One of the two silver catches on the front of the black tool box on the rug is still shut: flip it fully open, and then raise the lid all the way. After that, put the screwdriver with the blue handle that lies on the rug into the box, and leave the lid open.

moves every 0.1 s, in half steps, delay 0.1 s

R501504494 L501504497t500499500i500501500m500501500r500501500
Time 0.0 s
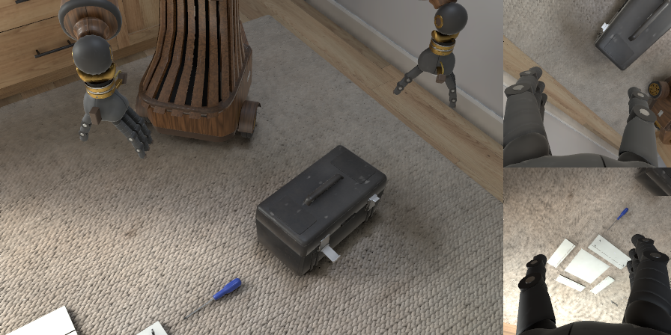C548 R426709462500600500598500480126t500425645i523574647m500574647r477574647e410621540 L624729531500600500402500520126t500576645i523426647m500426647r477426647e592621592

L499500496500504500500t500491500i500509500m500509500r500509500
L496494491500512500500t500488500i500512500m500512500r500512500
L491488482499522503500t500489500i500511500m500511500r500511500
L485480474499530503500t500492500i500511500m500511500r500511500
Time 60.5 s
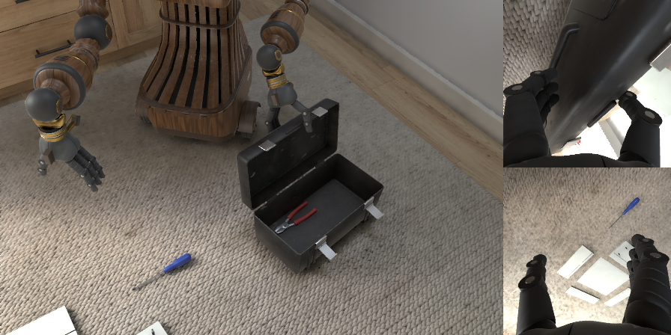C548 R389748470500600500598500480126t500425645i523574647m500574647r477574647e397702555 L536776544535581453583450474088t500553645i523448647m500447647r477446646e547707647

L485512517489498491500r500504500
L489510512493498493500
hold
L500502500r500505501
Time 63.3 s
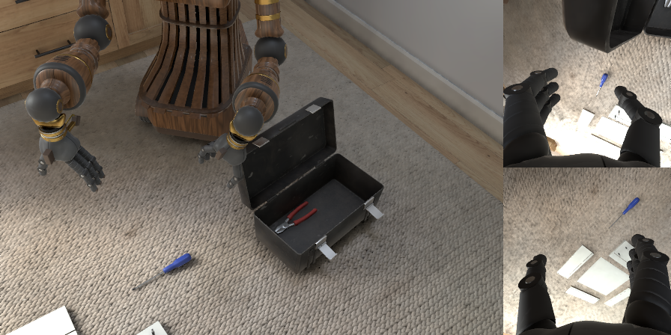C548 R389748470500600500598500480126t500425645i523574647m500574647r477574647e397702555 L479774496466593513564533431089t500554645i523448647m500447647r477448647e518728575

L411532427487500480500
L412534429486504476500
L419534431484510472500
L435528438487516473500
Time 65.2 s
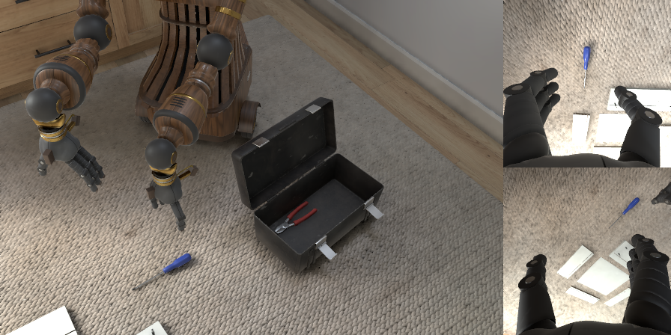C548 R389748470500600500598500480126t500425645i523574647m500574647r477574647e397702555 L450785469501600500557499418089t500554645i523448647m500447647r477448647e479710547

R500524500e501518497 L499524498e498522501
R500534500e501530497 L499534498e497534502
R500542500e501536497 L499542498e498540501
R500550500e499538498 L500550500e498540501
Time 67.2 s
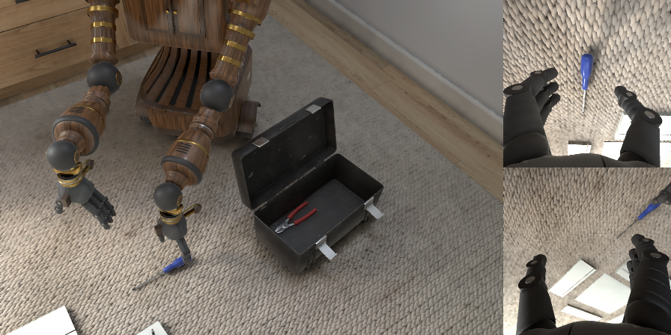C548 R389790470500600500598500480126t500425645i523574647m500574647r477574647e397740555 L450826468501600500557500418089t500554645i523448647m500447647r477448647e479748546

R499536498e499534496 L499538498e498540504
R500532500e501536497 L499534498e498542504
R502524499e502530496 L499524498e497538507
R502512499e501514497 L500512500e498522504
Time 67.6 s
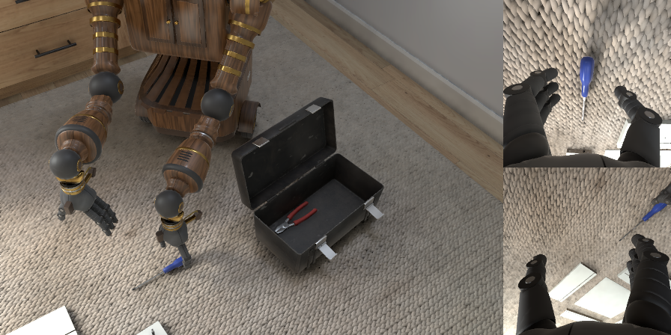C548 R389797470500600500598500480126t500425645i523574647m500574647r477574647e396749555 L450834468501600500557499418089t500554645i523448647m500447647r477448647e479757546

L500506500
hold
hold
hold
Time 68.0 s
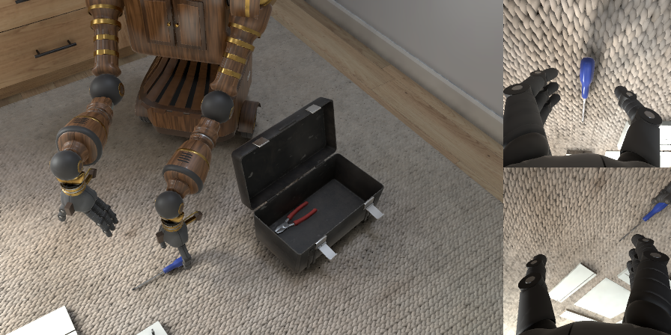C548 R389797470500600500598500480126t500425645i523574647m500574647r477574647e397751555 L450834469501600500557500418089t500554645i523448647m500447647r477448647e479759547

L499516498t500498500i500501500m500501500r500501500
L502532499t500495500i500504500m500505500r500504500
L503540501500502500500
L503538498i500504500m500505500r500505500
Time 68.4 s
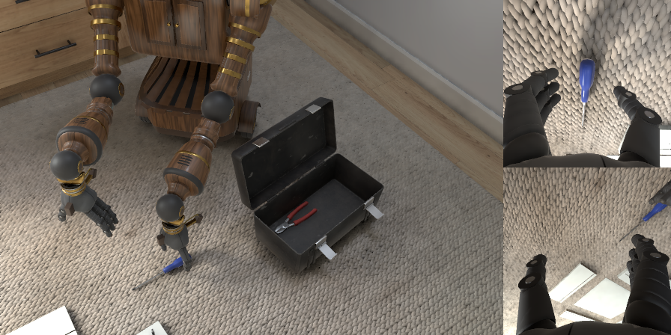C548 R389797470500600500598500480126t500425645i523574647m500574647r477574647e397751555 L450839469501600500557500418084t500551645i523450647m500450647r477450647e479758546

L502536496501500502500i500504500m500505500r500505500
L502532499501500502500i500504500m500505500r500505500
L499522498t500498500i500505500m500505500r500505500
Lt500497500i500505500m500505500r500505500
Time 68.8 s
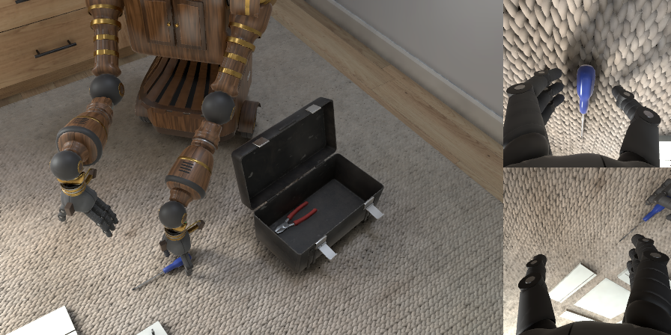C548 R389797470500600500598500480126t500425645i523574647m500574647r477574647e397751555 L451845469500600501556500417076t500549645i523455647m500455647r477456647e480756542

L498508497t500496500i500505500m500505500r500505500
L499508498i500505500m500505500r500505500
L499506498t500496500i500505500m500505500r500505500
L499506498t500496500i500505500m500505500r500505500
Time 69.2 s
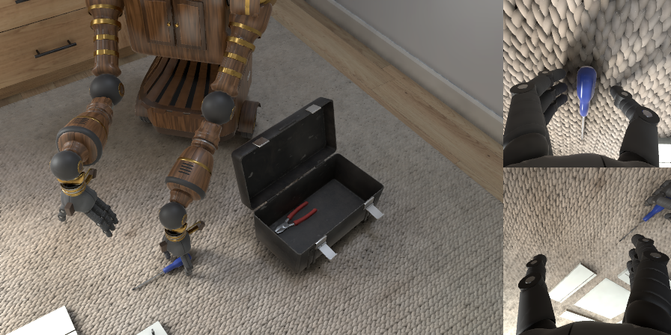C548 R389797470500600500598500480126t500425645i523574647m500574647r477574647e397751555 L451846469500600501556500417067t500546645i523460647m500461647r477461647e480755541

L498506497t500496500i500505500m500505500r500505500
Lt500496500i500505500m500505500r500505500
Lt500495500i500505500m500505500r500505500
Lt500495500i500505500m500505500r500505500
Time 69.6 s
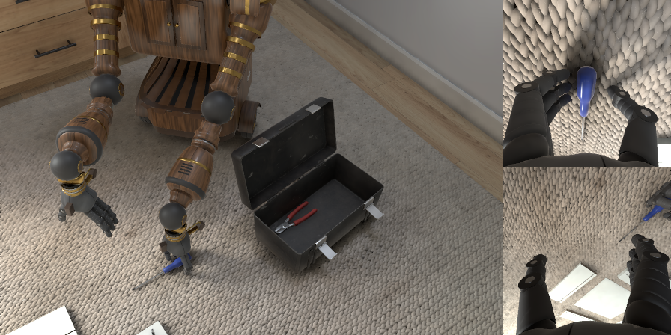C548 R389797470500600500598500480126t500425645i523574647m500574647r477574647e397751555 L451847469500600501556500417057t500542645i523466647m500467647r477467647e480754540

Lt500495500i500505500m500505500r500505500
Lt500495500i500506500m500505500r500505500
Lt500495500i500506500m500505500r500506500
Lt500495500i500506500m500505500r500506500
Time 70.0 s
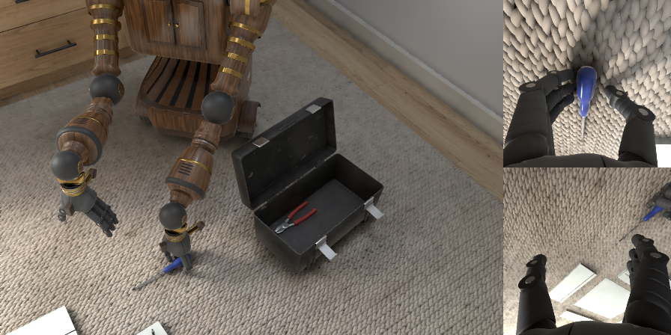C548 R389797470500600500598500480126t500425645i523574647m500574647r477574647e397751555 L451847469500600501556500417046t500536645i523472647m500473647r477473647e480754541

Lt500494500i500506500m500505500r500506500
Lt500494500i500506500m500505500r500506500
Lt500494500i500506500m500505500r500506500
Lt500494500i500506500m500505500r500506500
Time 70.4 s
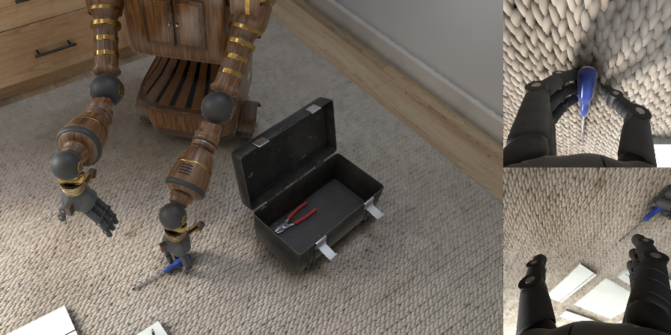C548 R389797470500600500598500480126t500425645i523574647m500574647r477574647e397751555 L451847469500600500556500417035t500530646i523479647m500478647r477480647e480754541

Lt500494500i500506500m500505500r500506500
Lt500494500i500506500m500505500r500506500
Lt500494500i500506500m500506500r500506500
Lt500498499i500503499m500501499r500501499
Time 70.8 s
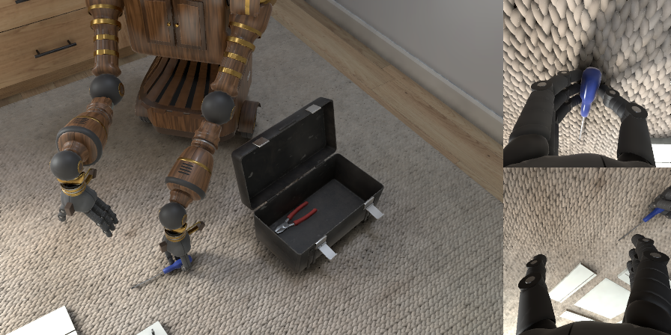C548 R389797470500600500598500480126t500425645i523574647m500574647r477574647e397751555 L451847469500600500556500417025t500525646i523485647m500483647r477486647e480754541

Lt500492497i500504498m500503498r500503498
Lt500485494i500506497m500506497r500506497
Lt500480493i500509497m500509497r500509497
Li500509497r500509497
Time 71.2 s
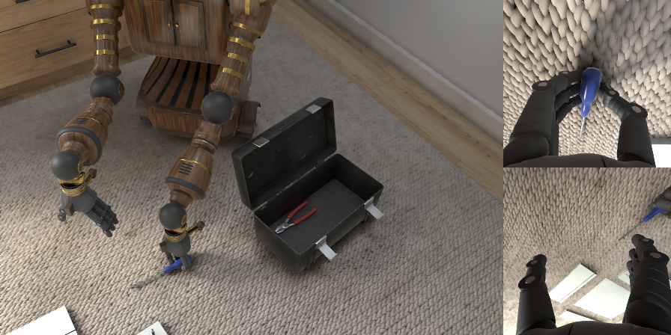C548 R389797470500600500598500480126t500425645i523574647m500574647r477574647e397751555 L451847469500600501556500417022t500524645i523486647m500484646r477487646e480754541

Lt500483494m500509497
Lr500510496
Li500510496
R500494500e501490497 L501496497e499498506
R500482500e501478497 L501484497e499486506
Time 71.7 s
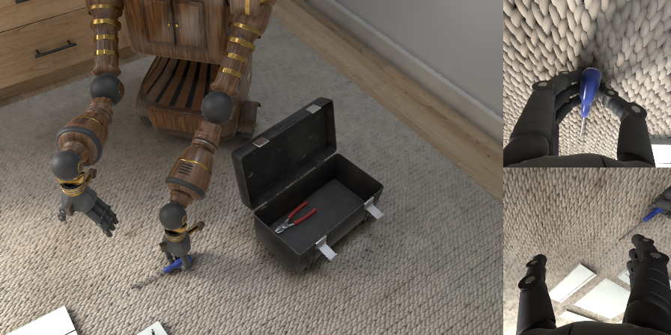C548 R389797470500600500598500480126t500425645i523574647m500574647r477574647e397751555 L451847469500600501556500417021t500523645i523486647m500484646r477487646e480754541

R500470500e501464497 L498472497e499472506
R500460500e499458496 L498460497e498468508
R500450500e499454496 L498450497e500472514
R500454500e499456496 L499456498e500470512
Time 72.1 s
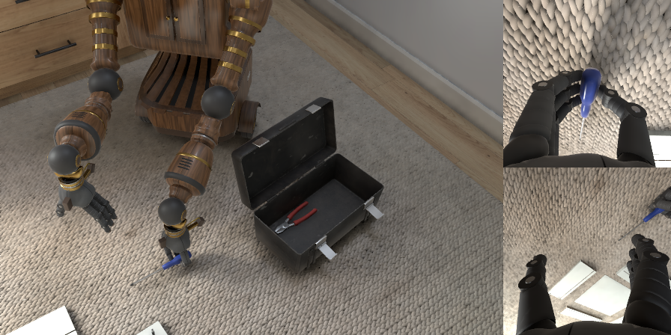C548 R389791470500600500598500480126t500425645i523574647m500574647r477574647e397745555 L451840469500600500556500417021t500523645i523487646m500484646r477487646e480749541

R499458498e499456496 L499462498e500466507
R499462498e499456496 L499464498e499466506
R500466500e501458497 L499466498e499464503
R500464500e501458497 L499464498e499464506
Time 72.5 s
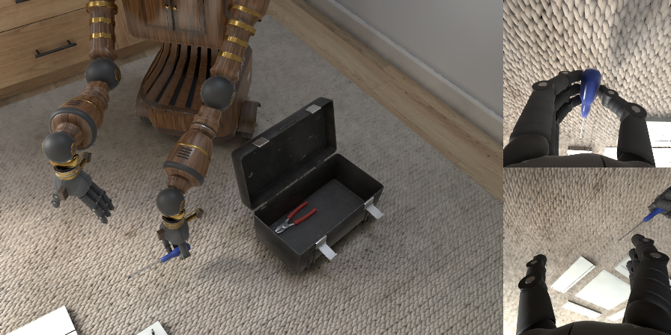C548 R389780470500600500598500480126t500425645i523574647m500574647r477574647e397735554 L451829469500600500556500417021t500522644i523487646m500484646r477487646e480740542

R500462500e501456497 L501462497e499464506
R500460500e501456497 L499462498e501462504
R500462500e501456497 L499464498e499462506
R500464500e501456497 L499464498e499462503
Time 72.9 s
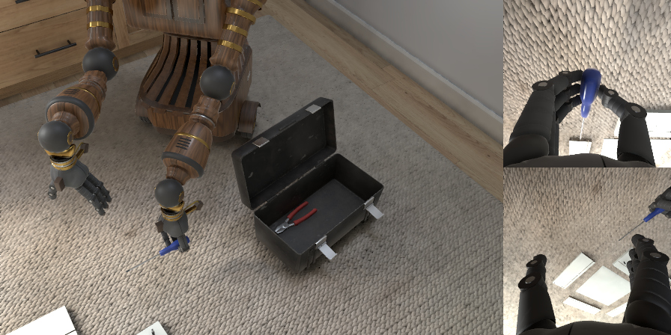C548 R389771470500600500598500480126t500425645i523574647m500574647r477574647e397726554 L451821469500600501556500417020t500522644i523487646m500484646r477487646e480731542

R500464500e501456497 L499466498e498460501
R500472500e499456498 L498472497e499456496
R500484500e499470498 L499484496e499470498
hold
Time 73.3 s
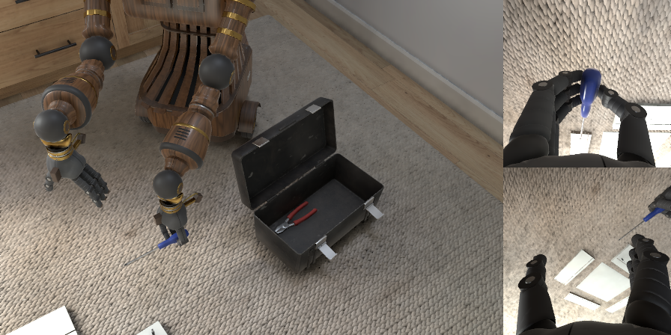C548 R389763470500600500598500480126t500425645i523574647m500574647r477574647e397717555 L451812469500600501556500417020t500522644i523487646m500484646r477487646e480721541

L499504498
hold
L498502497
hold
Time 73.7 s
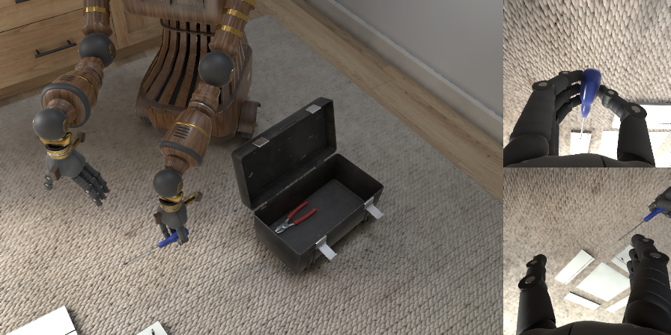C548 R389763470500600500598500480126t500425645i523574647m500574647r477574647e397716555 L451812469500600501556500417020t500522644i523487646m500484646r477487646e480720541

L505502497
L520498501501500502500
L540496507
L564492510502498503500
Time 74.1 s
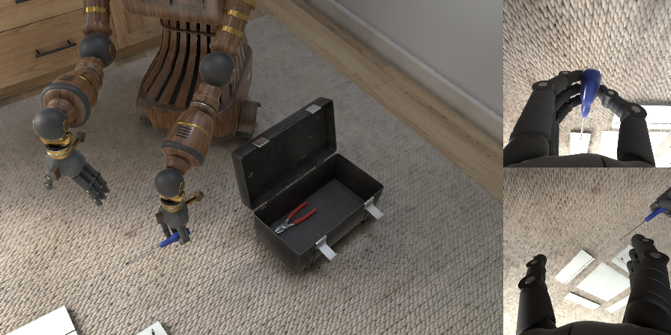C548 R389762470500600500598500480126t500425645i523574647m500574647r477574647e397716555 L453811469500600501556501417020t500522644i523487646m500484646r477487646e481722542

L584490514503496505500
L601488519504496507500
L611486523504496507500
L614486523503498508500
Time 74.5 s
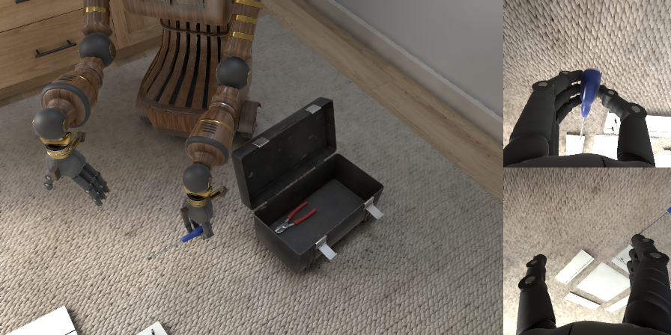C548 R389762470500600500598500480126t500425645i523574647m500574647r477574647e397716555 L471809473496600503558505419020t500522644i523487646m500484646r477487646e493732552

L613488526503498508500
L614488531503496508500
L610488533502496511500
L610490536502496511500
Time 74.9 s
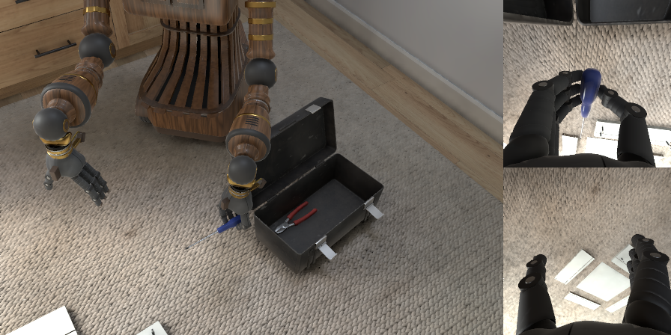C548 R389762470500600500598500480126t500425645i523574647m500574647r477574647e397716555 L496805479490599505559510420020t500522644i523487646m500485646r477487646e514738560

L610490540503496508500
L608494544503498505500
L606500545505498504500
L607506547506496501500
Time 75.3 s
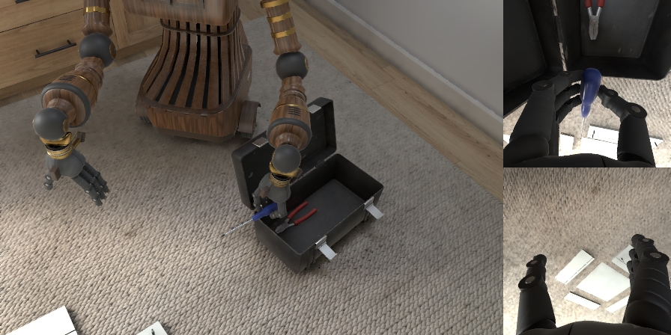C548 R389762470500600500598500480126t500425645i523574647m500574647r477574647e397716555 L521803488484598506560515422020t500522644i523487646m500485646r477487646e537737569

L606516548507496500500
L601526548509496499500
L597536546509496496500
L594544544508498494500
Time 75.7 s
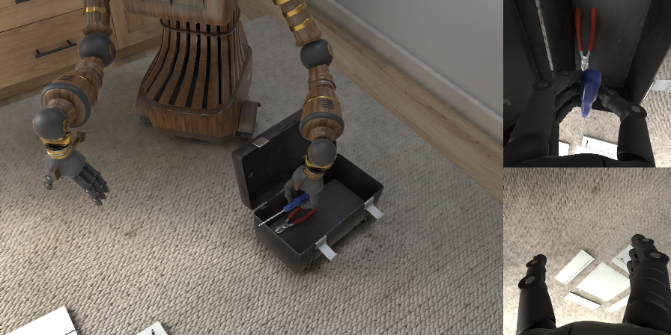C548 R389762470500600500598500480126t500425645i523574647m500574647r477574647e397716555 L544806499483598511563519425020t500522644i523487646m500485646r477487646e554731576

L578552535506498494500
L552562521501498494500
L530572506497500492500
L515576497494500492500
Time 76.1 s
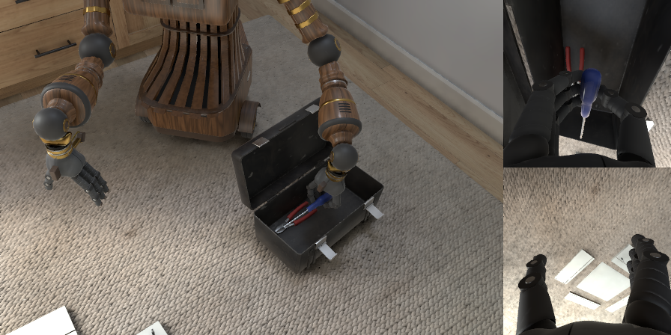C548 R389762470500600500598500480126t500425645i523574647m500574647r477574647e397716555 L561817507486598515565520426020t500522644i523487646m500485646r477487646e557729576

L508576494492500491500
L506574491490500492500
L504566492491500494500
L503550493494500494500
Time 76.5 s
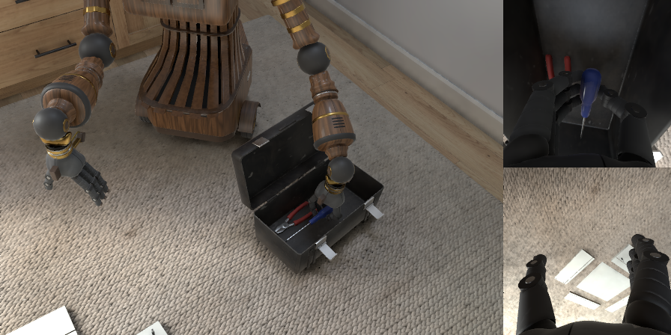C548 R389762470500600500598500480126t500425645i523574647m500574647r477574647e397716555 L564833506492599510566513426020t500522644i523487646m500485646r477488646e549731570

L504536495497500495500t500485495m500509497
L504528495497500495500
L504526495
L504524495496500498500
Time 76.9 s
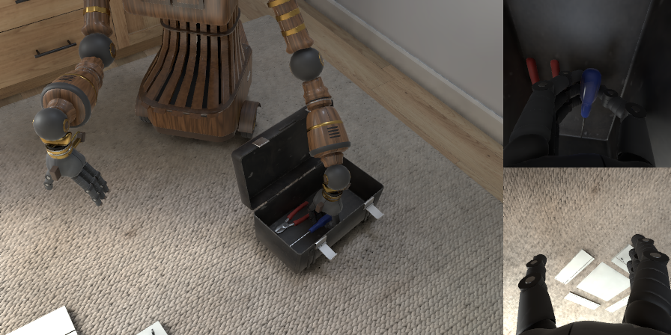C548 R389762470500600500598500480126t500425645i523574647m500574647r477574647e397716555 L564842505495600507566508425020t500522644i523487646m500485646r477488646e544732564

L502520496
L501514497
hold
L503506498
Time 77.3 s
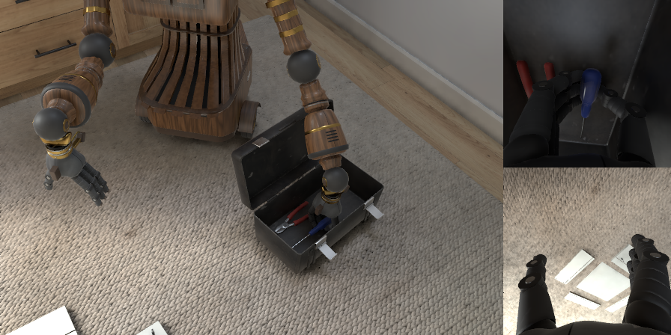C548 R389762470500600500598500480126t500425645i523574647m500574647r477574647e397716555 L564845505496600505566506425020t500522644i523487646m500485646r477488646e542731560

hold
Lt500491497i500505498m500506498r500505498
Lt500498500i500501500m500501500r500501500
Lt500501500i500499500m500499500r500499500
Lt500502500i500497500m500497500r500497500
